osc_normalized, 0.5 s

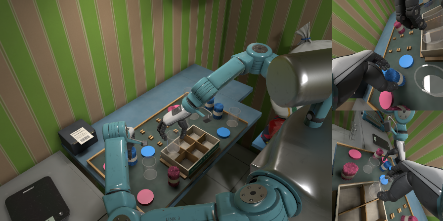R 477 66 145, 0 0 -100, 71 71 0, 45, tips 16 16 124, 21 76 125, 4 76 125. L 587 190 90, -1 0 -100, -71 71 0, 52, tips 15 -13 125, 21 -80 125, 4 -80 125. Base. Camera 35 558 824, 53 -55 -64, -73 -68 -2

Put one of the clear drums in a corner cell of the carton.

[-0.002, -0.007, -0.277, 0.031, 0.029, 0.000, 0.36, 0.000, 0.000, 0.000, 0.000, 0.000, 0.000, 0.000, 0.000, 0.000, 0.000, 0.000, 0.000, 0.000, 0.000, 0.000, -0.09, 0.000, 0.000, 0.000, 0.000, 0.000, 0.000, 0.000, 0.000, 0.000, 0.000, 0.000, 0.000]
